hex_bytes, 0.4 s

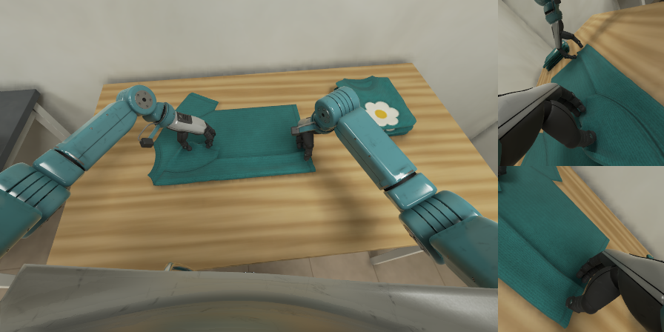R 165 570 390, 3 95 -30, -10 30 95, 41, tips 15 19 125, 21 75 125, 4 75 125. L -156 575 412, 0 100 1, -96 0 -27, 42, tips 15 -18 124, 21 -75 125, 4 -75 125. Base. Camera 1400, 0 86 51, 100 0 0

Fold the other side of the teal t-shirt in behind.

80082B79A7D37FB7FFD128128A77E68007967F38007B87FA73A7E780280080080090A800800800800800800800800800800800800
